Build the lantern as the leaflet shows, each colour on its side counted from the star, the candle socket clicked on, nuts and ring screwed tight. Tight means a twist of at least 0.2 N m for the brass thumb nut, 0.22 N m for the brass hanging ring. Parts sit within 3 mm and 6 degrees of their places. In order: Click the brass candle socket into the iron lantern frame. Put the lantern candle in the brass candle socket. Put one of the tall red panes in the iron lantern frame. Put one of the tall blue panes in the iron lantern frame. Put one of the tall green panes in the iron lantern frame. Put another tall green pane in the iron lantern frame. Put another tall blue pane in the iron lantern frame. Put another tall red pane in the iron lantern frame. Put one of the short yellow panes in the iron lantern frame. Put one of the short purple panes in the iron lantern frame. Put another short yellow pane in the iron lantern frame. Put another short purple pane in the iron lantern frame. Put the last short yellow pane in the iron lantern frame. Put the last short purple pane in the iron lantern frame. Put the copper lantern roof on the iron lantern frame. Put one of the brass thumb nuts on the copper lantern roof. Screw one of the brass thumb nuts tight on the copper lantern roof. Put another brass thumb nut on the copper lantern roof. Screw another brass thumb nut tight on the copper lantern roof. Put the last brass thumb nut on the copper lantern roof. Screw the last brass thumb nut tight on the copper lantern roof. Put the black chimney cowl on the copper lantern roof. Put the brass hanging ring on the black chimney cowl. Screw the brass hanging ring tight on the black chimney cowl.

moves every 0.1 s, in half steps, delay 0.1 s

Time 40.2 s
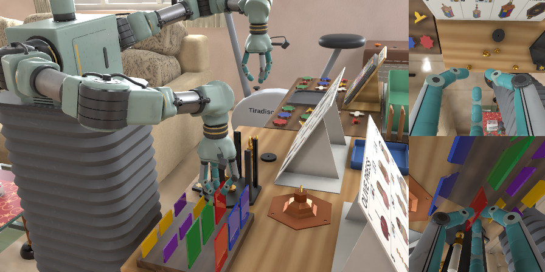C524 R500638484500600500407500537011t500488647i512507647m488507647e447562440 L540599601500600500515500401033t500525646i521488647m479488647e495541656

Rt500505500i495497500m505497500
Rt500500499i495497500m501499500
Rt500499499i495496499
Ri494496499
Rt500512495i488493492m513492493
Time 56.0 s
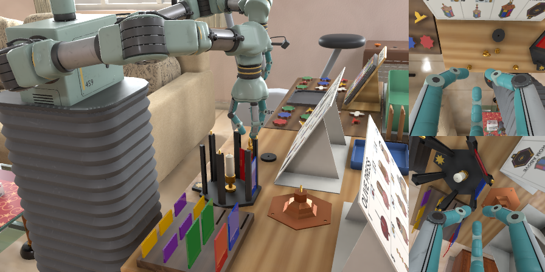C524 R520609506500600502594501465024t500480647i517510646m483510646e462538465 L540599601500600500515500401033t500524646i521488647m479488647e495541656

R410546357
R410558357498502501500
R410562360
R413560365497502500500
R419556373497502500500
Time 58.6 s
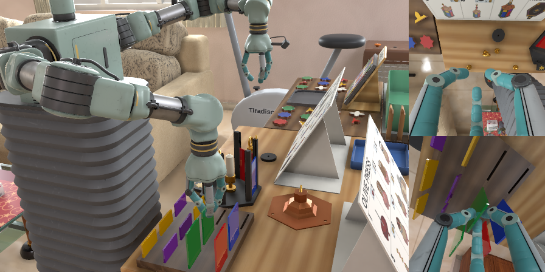C524 R493638462500600500593500463008t500488647i510506647m490507647e436552430 L540599601500600500515500401033t500525646i521488647m479488647e495541657

Ri495496500
R497494500i495496499
R497472500t500505498i493495496m507496497
R497442500t500515492i483490487m519489489
R497400500t500523486i475485478m527484480
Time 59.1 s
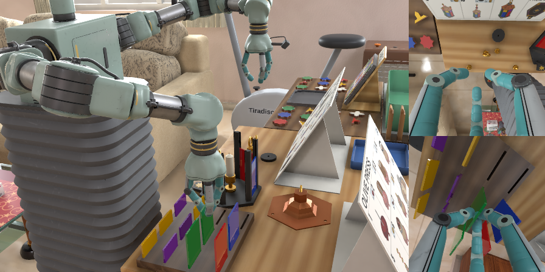C524 R493635462500600500593500463002t500489646i505504646m492505645e435550430 L540599601500600500515500401033t500525646i521488647m479488647e495541656

R500366503500504500500t500524485i475484476m526485479
R504346519500514500500i474484476
R515344541500530500500t500522486
R531362576501556502500
R547386607501580502500
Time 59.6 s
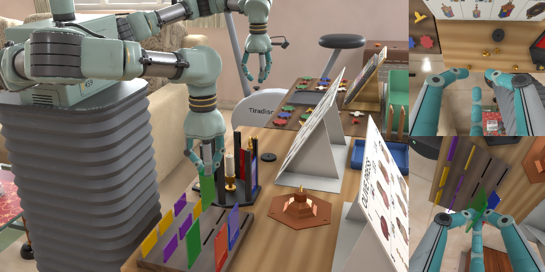C524 R495607467500600500587500450000t500490645i504504645m494504644e435534433 L539599601500600500515500401033t500524646i521488647m479488647e495541657

R556406630500596500500
R559418641500604500500
R559438641500602500500
R554458634500596500500
R543488605500574500500
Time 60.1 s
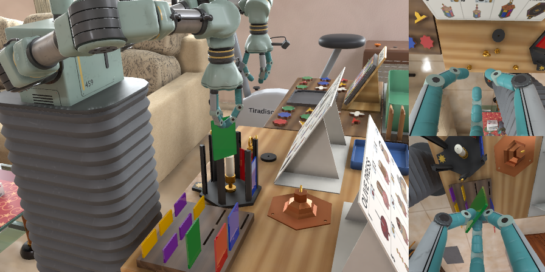C524 R508592496499600500532500405000t500490645i504504645m494504644e450526452 L540599601500600500515500401033t500525646i521488647m479488647e495541656

R529508573500552500500
R514512539502528499500
R505508516
hold
hold
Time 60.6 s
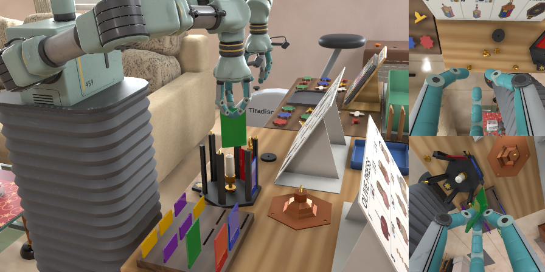C524 R511594503500600500515500401000t500490645i504504645m494504644e456528459 L540599601500600500515500401033t500525646i521488647m479488647e495541656

hold
hold
R498510501
R498522501501498502500
R498532501
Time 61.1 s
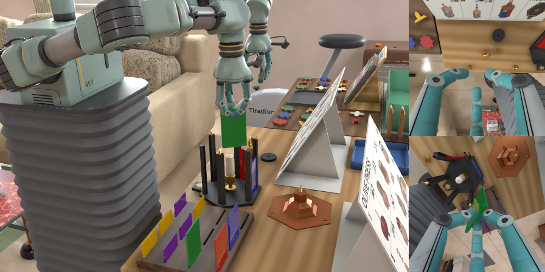C524 R512595504500600501516501401000t500490645i504504645m494504644e456529459 L540599601500600500515500401033t500525646i521488647m479488647e495541656

R497536500
R497546500
R494562499
R496586498
R496606498
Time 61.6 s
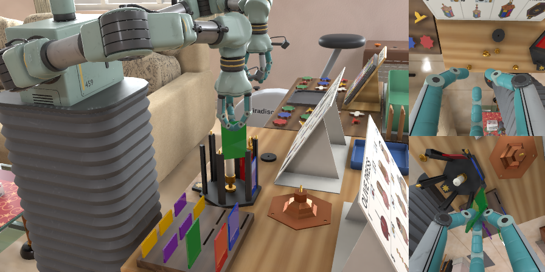C524 R512608504499600501516501401000t500490645i504504645m494504644e458536459 L540599601500600500515500401033t500525646i521488647m479488647e495541656

R497620500
R497624500
R497614500502500499500
R497600500e511580505
R496578498
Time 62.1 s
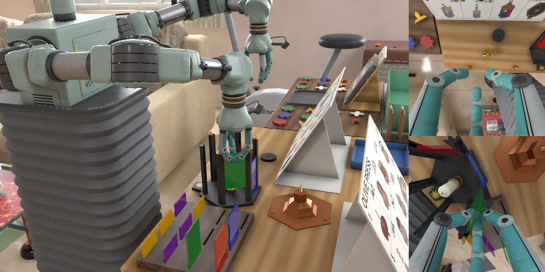C524 R512630504499600501516502401000t500490645i504504645m494504644e461551458 L540599601500600500515500401033t500525646i521488647m479488647e495541656

R494556499
R496532498
hold
hold
hold
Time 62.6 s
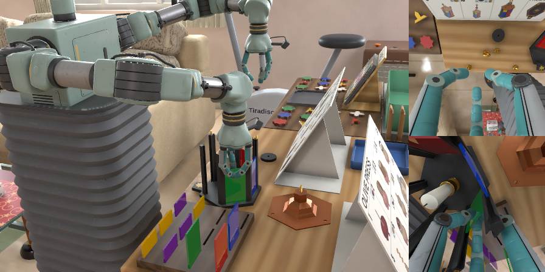C524 R512637504499600502516502401000t500490645i504504645m494504644e461557458 L540599601500600500515500401033t500525646i521488647m479488647e495541656

hold
R497498500t500517490i480487484m519488486
Rt500506497i493495495m507496496
Rt500499500i501500500m499500500
Rt500498500i502501500m498501500
R497498500t500497500i502501500m497501500
R497494500t500497500i503502500m497502500
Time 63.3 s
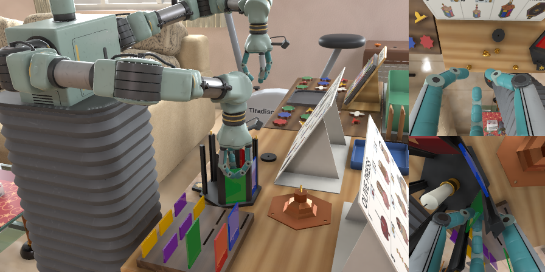C524 R512637504499600502516502401005t500487646i506506646m492506645e461557458 L540599601500600500515500401033t500525646i521488647m479488647e495541656

R497470500t500493500i510505500m494503501
R497440500t500495500i510504500m494503501
R497396500m495502501
R494368495500504500500t500498501i504501501m496502501
R482368469500530500500
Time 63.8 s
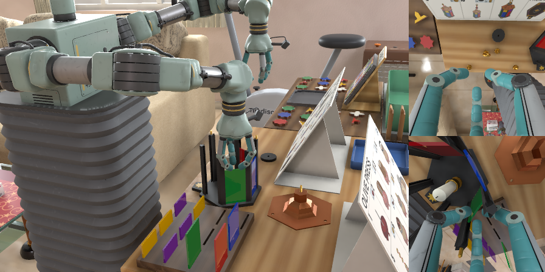C524 R512622503499600502515502401022t500480647i517510646m484509646e460549458 L540599601500600500515500401033t500525646i521488647m479488647e495541656

R468392436498560501500
R453440403500592503500
R444482383500614503500
R438514372501626502500
R437530367498632501500
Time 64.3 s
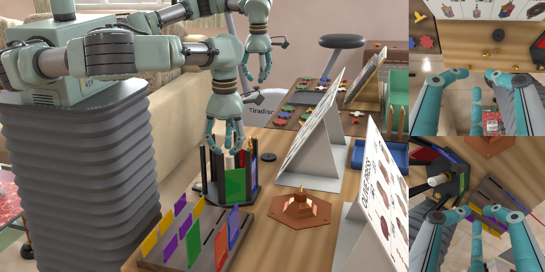C524 R504613486499600502458501409023t500480647i517510647m483510646e448542443 L540599601500600500515500401033t500525646i521488647m479488647e495541656

R437536367498634501500
R437538370498634501500
R437540370498634501500
R438538372498632501500
R441538379497622502500
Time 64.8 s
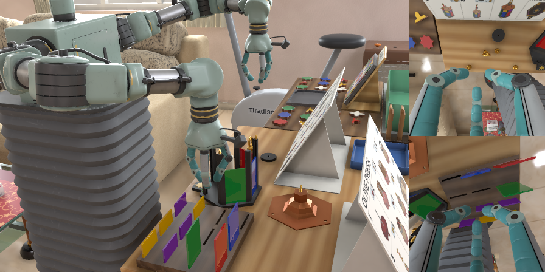C524 R491622458500600502401501486024t500480647i517510647m483510646e430549426 L540599601500600500515500401033t500525646i521488647m479488647e495541657

R447532390497610502500
R459526414497586502500
R469516438497564500500
R481508464497538500500
hold
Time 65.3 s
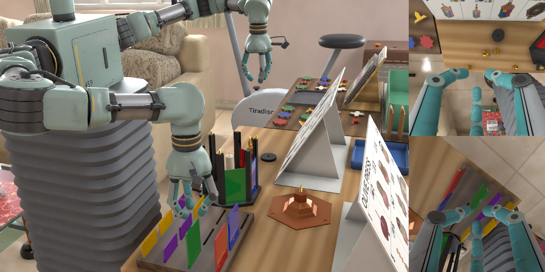C524 R484626443500600500407500536024t500480647i517510647m483510646e418554420 L540599601500600500515500401033t500525646i521488647m479488647e495541656

hold
hold
hold
R497516502
R496534505
R495550506
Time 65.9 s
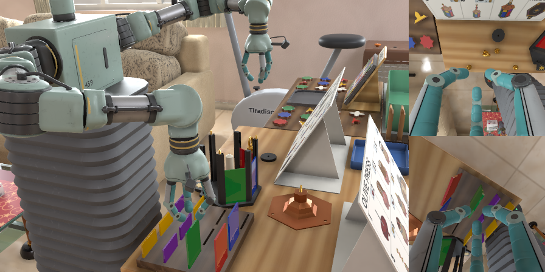C524 R484628443500600500407500538024t500480647i517510647m483510646e418556420 L540599601500600500515500401033t500525646i521488647m479488647e495541656

R496552505t500505500i496498500m503498501
R497546502t500506500i495497500
R498536501t500506500m504497500
R498522501t500506500i495497500m505497500
Rt500506500i495497500m505497500
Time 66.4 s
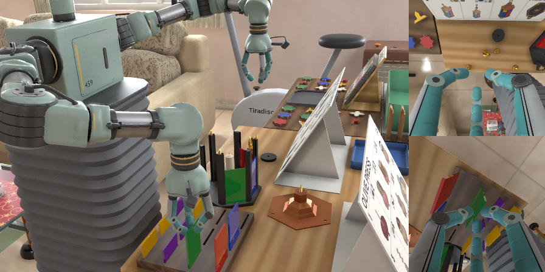C524 R483637444500600500407500538012t500487647i512507647m487507647e419561420 L540599601500600500515500401033t500525646i521488647m479488647e495541656

R497502500t500506500i495497500m505497500
Rt500501499i499499499m506497499
Rm506496499
Rt500504498i497497498m503497498
Rt500514494i486491492m512492491
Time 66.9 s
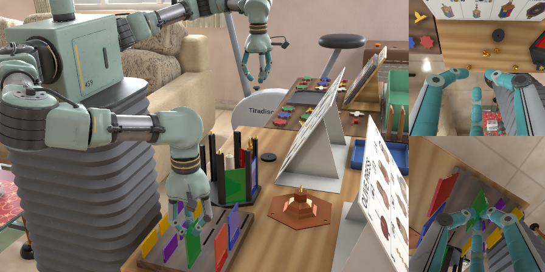C524 R483638444500600500407500538006t500488647i510506647m492505648e419561420 L540599601500600500515500401033t500524646i521488647m479488647e495541656

Rt500522488i476486483m522486482
R497484500t500527483i471482476m528482475
R498458501
R499418506t500525484
R502378513500504500500
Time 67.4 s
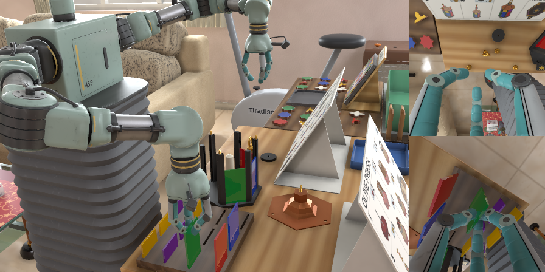C524 R484635443500600500407500538000t500492646i505505645m495505646e419558420 L540599601500600500515500401033t500525646i521488647m479488647e495541656

R507360540500512500500
R515366578501526502500
R524384617501538502500
R530400642501546502500
R534410654500550500500
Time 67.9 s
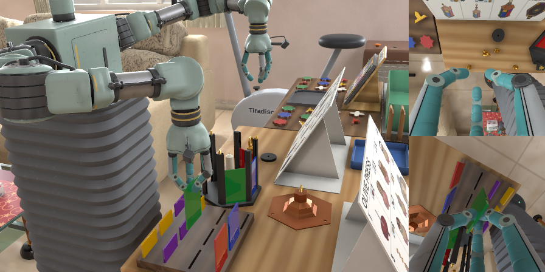C524 R487609459500600500415500553000t500492647i505505645m495505646e426546424 L540599601500600500515500401033t500525646i521488647m479488647e495541656

R533416657500550500500
R533420660500552500500
R531426661502552499500
R534440664502552499500
R534460668502552499500
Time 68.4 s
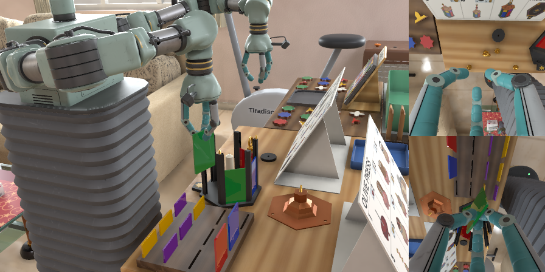C524 R495594490500600500439500579000t500492647i505505645m495505646e445539440 L540599601500600500515500401033t500525646i521488647m479488647e495541656

R535478673501552502500
R536490674501552502500
R535496673502552499500
R534498668502550499500
R528502643500544497500
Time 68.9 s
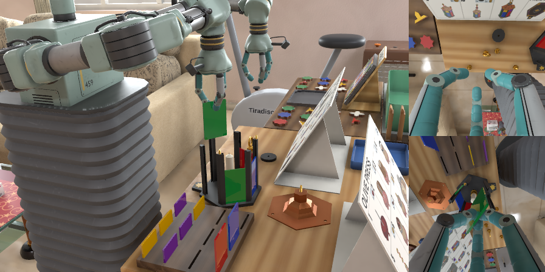C524 R503592525500600500470500596000t500492647i505505645m495505646e463539467 L540599601500600500515500401033t500525646i521488647m479488647e495541656

R521512606502532499500
R512516563502520499500
R504512529
hold
hold
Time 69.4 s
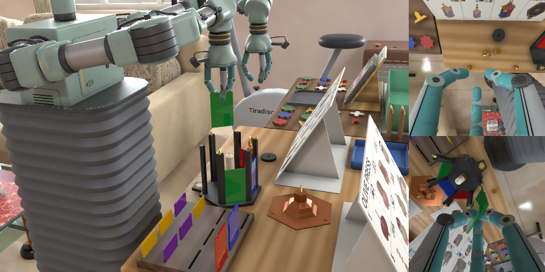C524 R506594539500600501485499599000t500492647i505505645m495505646e468541479 L540599601500600500515500401033t500525646i521488647m479488647e495541656

hold
hold
R499510498497500500500
R502522496494500499500
R502532496
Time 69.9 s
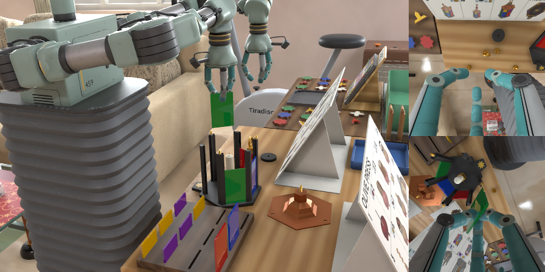C524 R506595539500600500485500599000t500492647i505505645m495505646e468542480 L540599601500600500515500401033t500525646i521488647m479488647e495541656

R502536496496500501500
R499546498e508538507
R496558498e508550504
R496582498
R496604498
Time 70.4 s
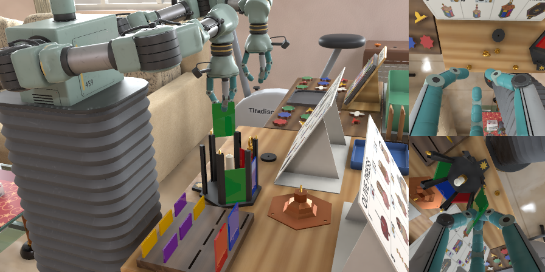C524 R507606539499600498485502599000t500492647i505505645m495505646e469549480 L540599601500600500515500401033t500525646i521488647m479488647e495541656

R496622498
R496626498
R497616500
R497602500
R496578501
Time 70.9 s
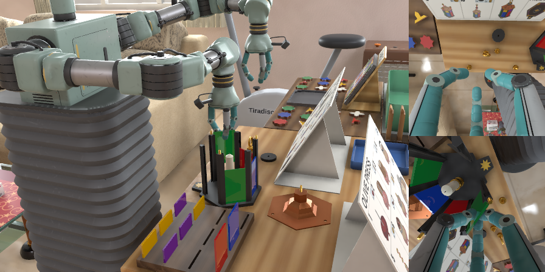C524 R507628539499600498485502599000t500492647i505505645m495505646e470566480 L540599601500600500515500401033t500525646i521488647m479488647e495541656

R497556500
R496532498
hold
hold
R497498500
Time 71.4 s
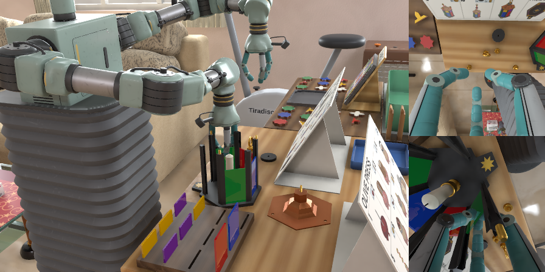C524 R507638539500600498485502599000t500492647i505505645m495505646e469571481 L540599601500600500515500401033t500525646i521488647m479488647e495541656

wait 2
R497498500t500513493i486490490m514490490
Rt500501500i499500500m501500500
Rt500499500i501501500m499501500
Rt500498500i502501500m498501500
Rt500497499i503501499m497501499
R497494500t500492499i507503500m493503500
R496470498t500491499i508503500m492503500
R496438498t500494500i507502501
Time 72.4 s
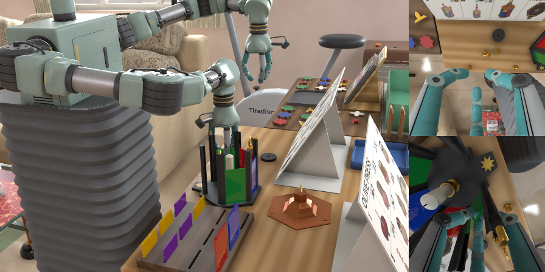C524 R507637539499600498485502599016t500483646i512509646m488509646e469570481 L540599601500600500515500401033t500525646i521488647m479488647e495541656

R499394498t500498500m496501500
R498364494500498500500i503501501m497500501
R498358470500490500500
R495376436500478500500i501500500
R496420389500462500500m499500500
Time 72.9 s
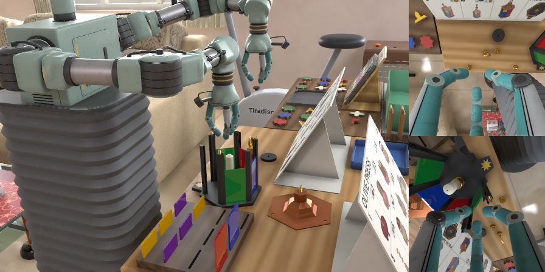C524 R507614535500600498481502598023t500480646i517510647m483510647e469554477 L540599601500600500515500401033t500525646i521488647m479488647e495541656

R498460352501448502500
R498492328501440502500
R498504318501438502500
R498516318501436502500
R496524319501436502500
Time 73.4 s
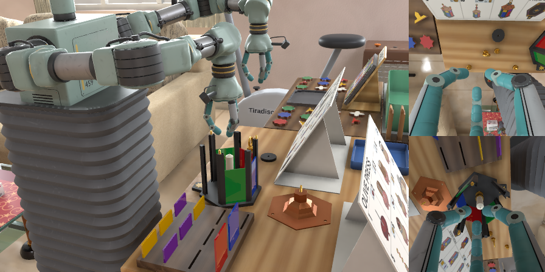C524 R507611503500600499446501584023t500480646i517510646m483510647e458548454 L540599601500600500515500401033t500525646i521488647m479488647e495541656

R497540324501434502500
R497554326500436500500
R497562334500436500500
R498564342502440499500
R499554370502450499500
